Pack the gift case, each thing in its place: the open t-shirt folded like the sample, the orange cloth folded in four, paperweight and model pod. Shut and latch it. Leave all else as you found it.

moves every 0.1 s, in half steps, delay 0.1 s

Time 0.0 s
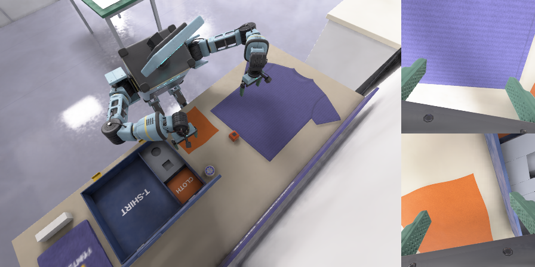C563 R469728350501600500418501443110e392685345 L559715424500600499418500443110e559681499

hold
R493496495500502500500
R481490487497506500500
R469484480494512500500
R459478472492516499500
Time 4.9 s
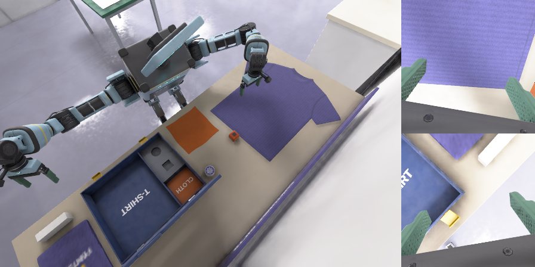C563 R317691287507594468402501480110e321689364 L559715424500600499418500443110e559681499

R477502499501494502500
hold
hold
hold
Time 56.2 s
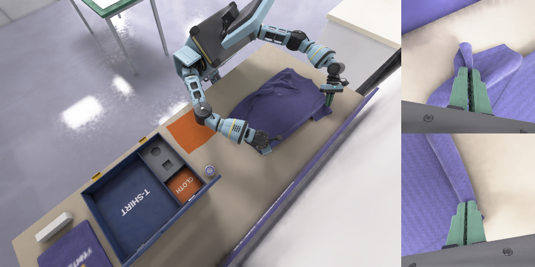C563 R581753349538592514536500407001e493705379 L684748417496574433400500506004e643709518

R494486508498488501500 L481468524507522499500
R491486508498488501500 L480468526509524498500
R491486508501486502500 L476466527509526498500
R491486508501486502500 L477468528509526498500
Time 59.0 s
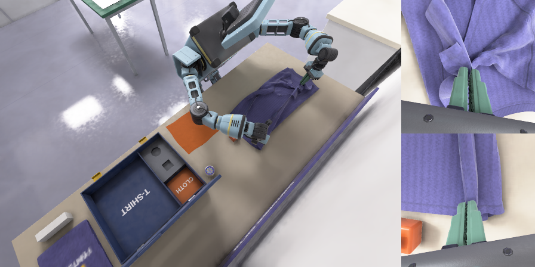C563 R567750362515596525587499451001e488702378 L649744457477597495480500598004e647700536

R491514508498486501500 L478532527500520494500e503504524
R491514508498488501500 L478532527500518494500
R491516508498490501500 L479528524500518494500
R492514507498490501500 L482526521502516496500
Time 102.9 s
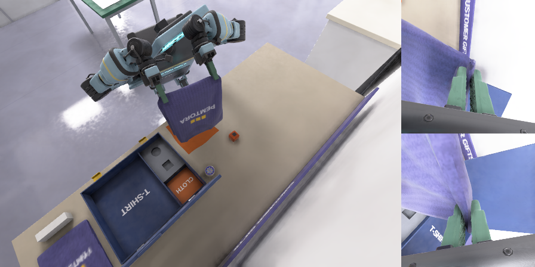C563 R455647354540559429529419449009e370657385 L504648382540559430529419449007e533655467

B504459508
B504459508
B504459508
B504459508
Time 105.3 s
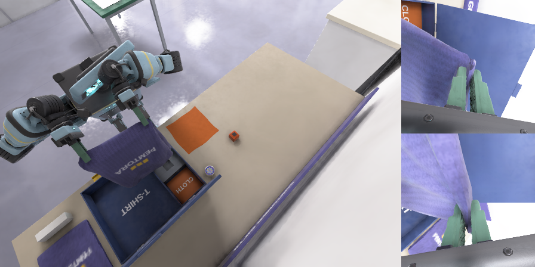C563 R394647296549559436536419454009e305657313 L439647330550559436536419453007e454655417

B504465507
B503466507
B503466506
B503467506
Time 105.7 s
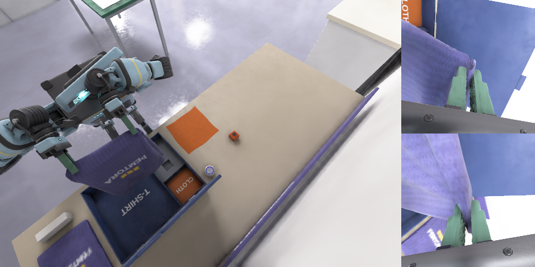C563 R386647287551559437537419454009e296658302 L430648322551559437537419454007e443655409

B503467506
B503468507
B503469506
B503470506
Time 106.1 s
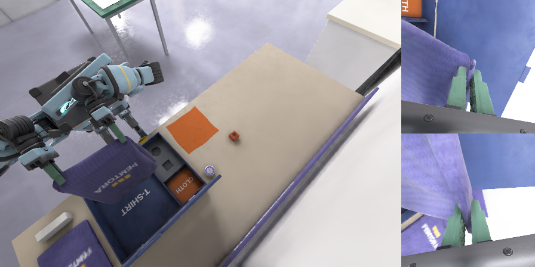C563 R378647278552559438537419455009e289658291 L422648314552559438537419455007e434655402

B503471506
B503472506
B503472505
B503473505
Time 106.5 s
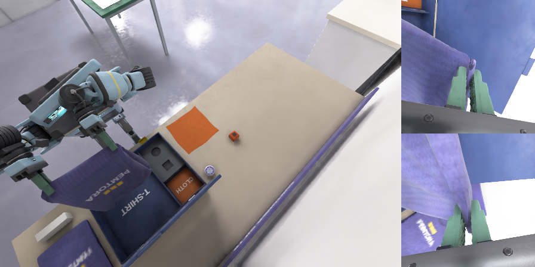C563 R372647270553559438538419456009e282658282 L415648307553559439538419456007e425655394

B502474505
B502475505
B502476505
B502477505
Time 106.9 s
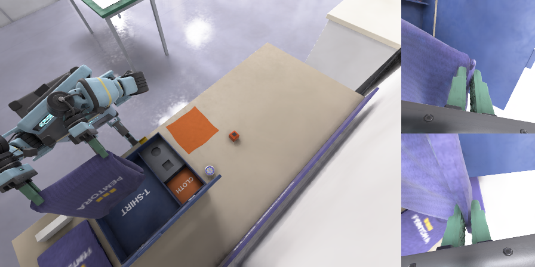C563 R366647263554558439539419456009e276658273 L409647300554559440539419456007e418655388

B502478504
B502479504
B502479504
B502480504
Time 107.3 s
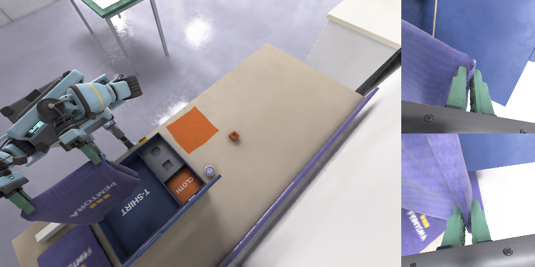C563 R362647257555558440539419457009e271658266 L404648295555559440539419457007e411655383

B502482503
B502483503
B502484503
B501485503
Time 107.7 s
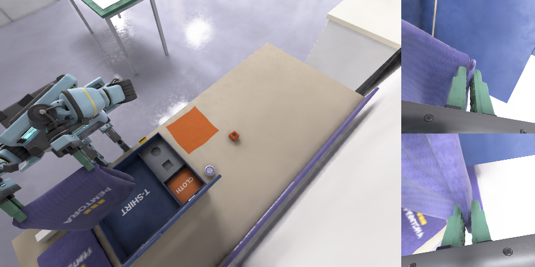C563 R357647251555558441540419457009e268658260 L399648290555559441540419457007e406655378

B501486503
B501487503
B501488502
B501489502
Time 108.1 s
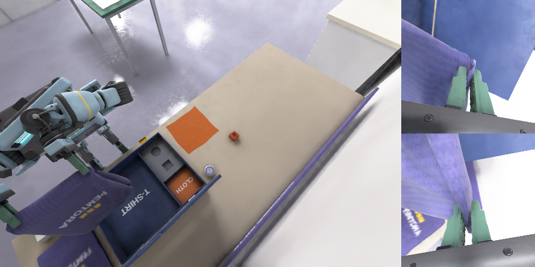C563 R355647248556558441540419458009e265658255 L396648287556559441540419457007e402655375

B501490502
B501491502
B501493501
B501494501
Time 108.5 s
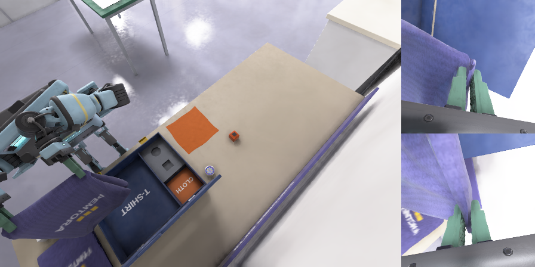C563 R353647245556558441540419458009e263658252 L394647284556559442540419458007e400655372

B500495501
B500496501
B500497501
hold
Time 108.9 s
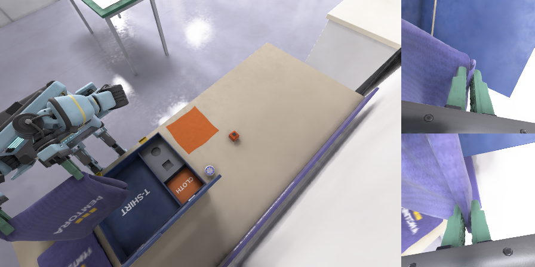C563 R352647244556558441541419458009e262658251 L393647283556559442541419458007e399655372

hold
hold
hold
hold
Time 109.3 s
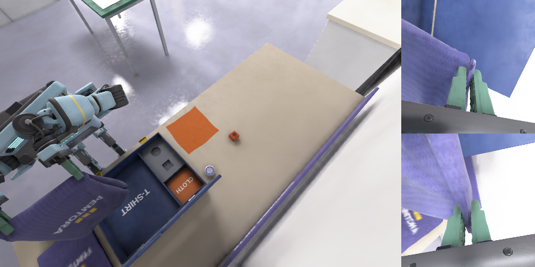C563 R352647244556558441541419458009e262658251 L393647283556559442541419458007e399655372

hold
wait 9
R511500498 L511500498
R524500494e527508500 L523500496
R534502494e540512500 L536500495497500500500
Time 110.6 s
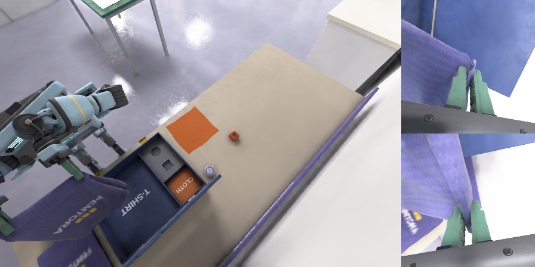C563 R354647244556558442541419458009e265658251 L395647283556559442540419458007e399656372

R540500494497500500500e538508504 L542500493
R544500493496500498500 L546500492499500498500
R549500492 L550502490499502498500
R557502490497502497500 L557504490
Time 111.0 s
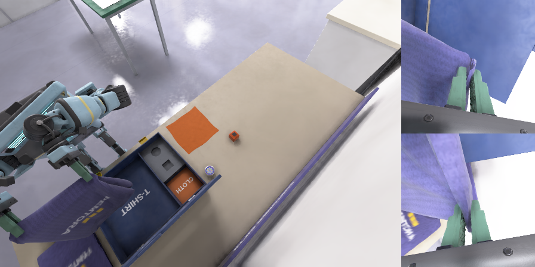C563 R363648242556558441540418459009e273659253 L404648281557558441540418458007e402658373

R562504488 L565504489499500498500
R560504490 L562504488497500497500
R555504489497500500500 L558504487
R552504489 L556504488e506508500
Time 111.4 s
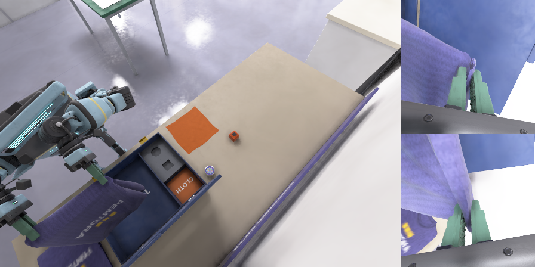C563 R376648240556557440539418458009e284659257 L418649279557557440539418459007e405662373

R550506488 L550506488497502500500e505504503
R546508489499502498500 L548506487e506508500
R542508487 L545506487
R536506487497500500500 L538508485
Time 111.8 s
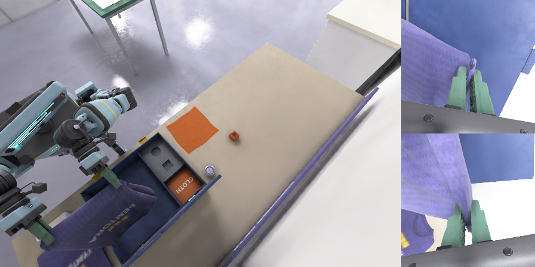C563 R388650237556557439538418458009e292660262 L430650276556556439538417459007e405663373

R531508486 L532508485
R526510488 L528510486
R525514486 L525514486500502500500
R522520486 L522520486
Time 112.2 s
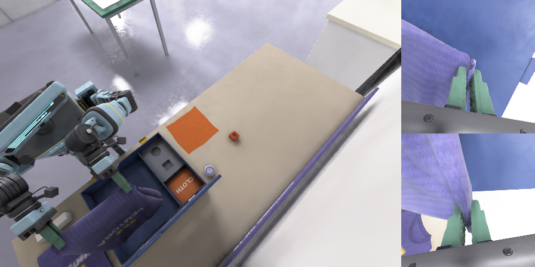C563 R394652235556556439538417459009e298662265 L436652273556556439538417459007e405666370

R521526487500502500500 L522526486
R518532487 L519534486501500502500
R516536488501500502500 L516536488
R513538491e506510495 L513536491
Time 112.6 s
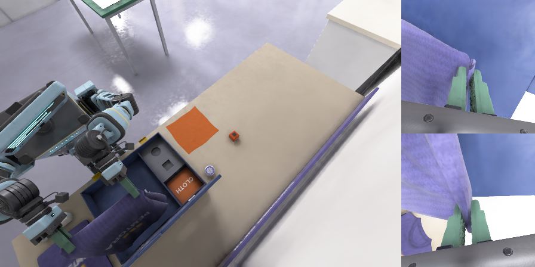C563 R399660231555557439538418457009e301665266 L441660269555557439538418458007e406669369

R510534494500500503500 L512536492501500502500
R507532496 L509532495
R506528495501500502500 L506528495501500502500
R503522495 L505522496
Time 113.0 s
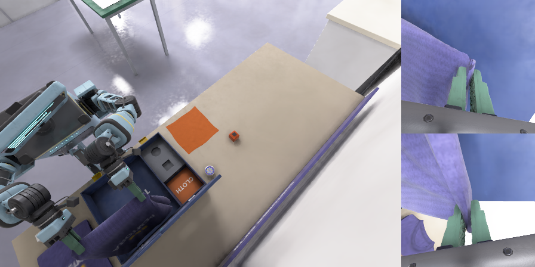C563 R401666230554558439539418457009e301668264 L443666268554558439539419457007e408673368

R503516497 L503518497
R502510499 L502510499
L500502500500500500500e500496503
L500498500e498492504
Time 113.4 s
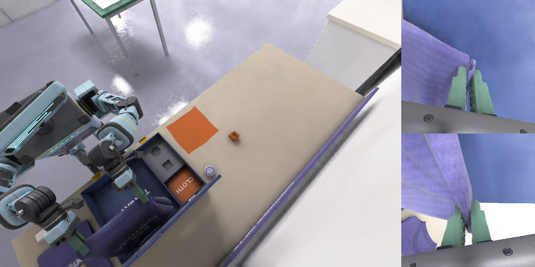C563 R401669230554558439539419456009e301669264 L443670267554559440539419456007e409674369

hold
hold
hold
hold
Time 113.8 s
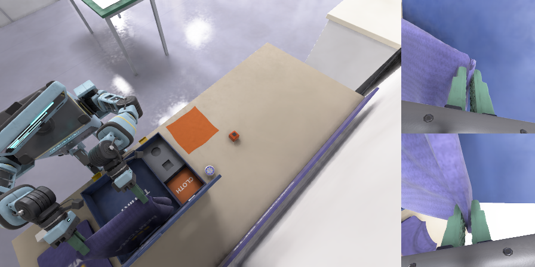C563 R401669230554558439539419456009e301669264 L443669267554558439539419456007e409674369

hold
hold
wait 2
R497516503 L498516504
R495532504 L497534505
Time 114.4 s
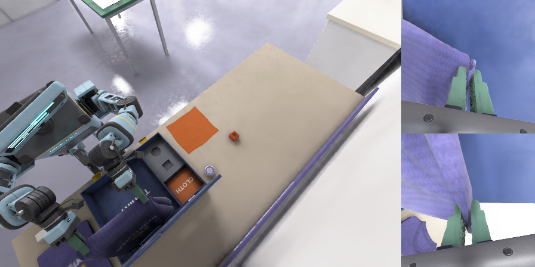C563 R401669230554558439539419456009e301670263 L443669267554558439539419456007e409674369

R495544504501498502500 L495544504501500502500
R495544507504498505500 L494542505503500503500
R488544513504500505500 L488542513504500505500
R480542523504500505500 L480542523504500505500
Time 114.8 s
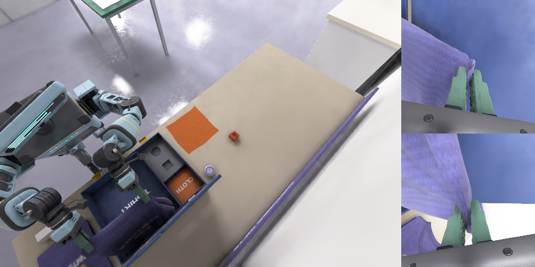C563 R400679231553560441540420455009e298674258 L442679269553560440540420455007e413679372

R470544532505500506500 L471544534505500506500e519516531
R463548540508500509500e474508480 L463548543509500508500e519508534
R460552546511500509500 L459550547511500509500
R460552546512500511500 L460552546511500509500
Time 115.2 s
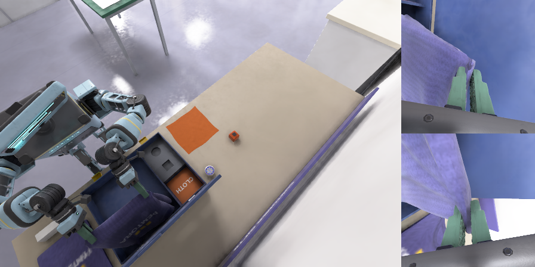C563 R393689239550565443543424451009e293677253 L435689277550565444543424451007e417682380

R462552544511500512500 L462554544512498511500
R462552544511498512500 L463552543512498511500
R460552543512498511500 L460550543509500511500
R463552543512500511500e487514488 L460552543509500511500e508510525
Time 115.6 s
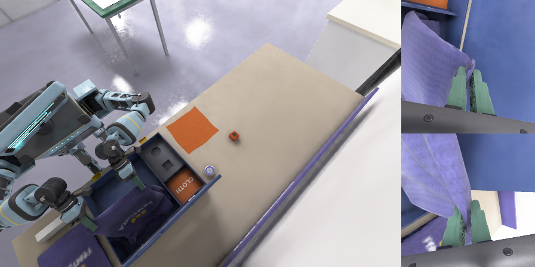C563 R384700248546573449549432446009e289681249 L427700286546573449549432446007e420687386

R463552543512500511500e488514489 L463554543512500511500
R463556543513500512500e492516491 L463554543515500514500
R463556540515500514500 L463556543515500514500
R463554540515500514500 L465554542516500512500
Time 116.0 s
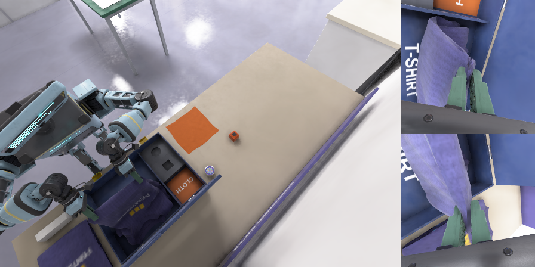C563 R375714259538582457555442439009e287685247 L417714297538582457555442439007e421690391

R465554542515500514500 L466554540516500512500
R466554540515500514500 L465554539515500514500
R465554539515500514500 L465554539513500512500
R466552538515500514500 L466552538513500512500
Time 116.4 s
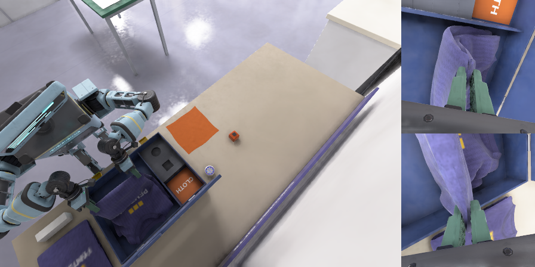C563 R367726267530589466560454434009e286690246 L410726305530589466559454434007e423694393

R468552536515500514500 L466550538515500514500
R469550535515500514500 L468550536515500514500e502514509
R469548535513500512500 L469548535513500512500e501510507
R471546534511500509500 L471544534512500511500
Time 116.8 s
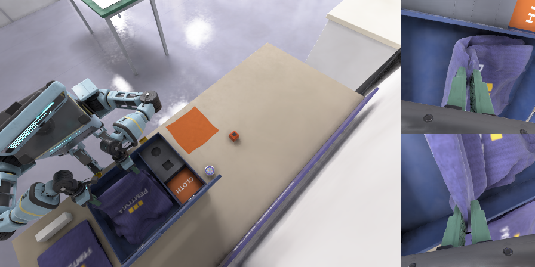C563 R361735274522594474563466430009e286696245 L404735312523594474563466430007e423698396

R472542532511500509500e497518497 L472542532511500509500
R473538529511500509500e493514495 L475538530511500509500
R476534527511500509500 L477536528509500508500
R479532524509500508500 L479532524508500506500
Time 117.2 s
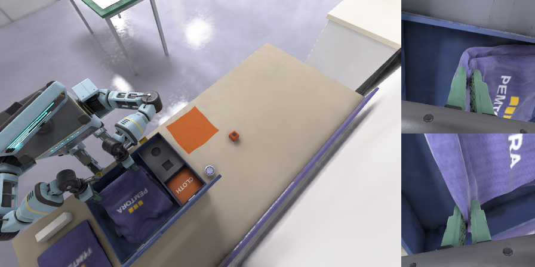C563 R355745281516597482565476428009e285700244 L397745319516597482565476428007e424702398

R482528521507500505500 L482528521507500505500
R486522518505500503500 L485520516504500505500
R491512511 L491510511503500503500
hold
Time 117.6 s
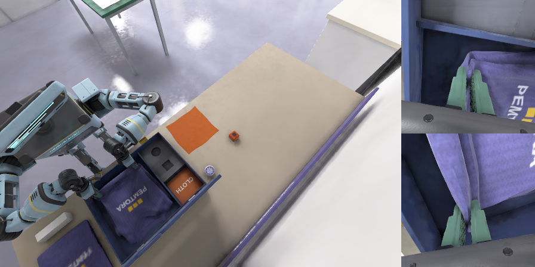C563 R352750285513598485565480427009e285703244 L394750323513598485565480427007e424704399

R500500500501500502500 L500500500
hold
hold
hold
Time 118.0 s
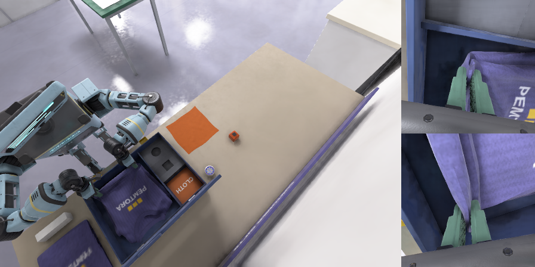C563 R352750285513598486566481427009e285703244 L394750323513598486565481427007e424704399

R497508503504500505500 L497508503503500503500
R495516504507500505500 L495516504507500505500
R495518504508500506500 L497518505508500506500
R495516504507500508510 L495514504508500506511
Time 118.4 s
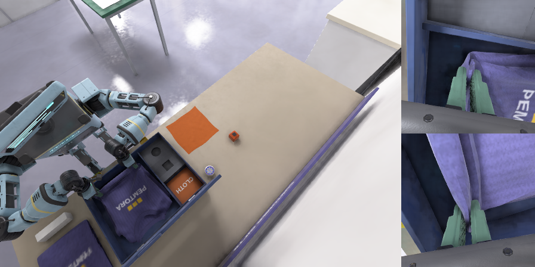C563 R351753286509599490566486426011e285705244 L393753324509599490566486426007e424705398

R497510503505500506509 L495510504505500506500
R497504503504500505507 L497506503504500505517
R498500501504500502500 L500500503503500503500
R498498501504500502512 L498498501504500502507
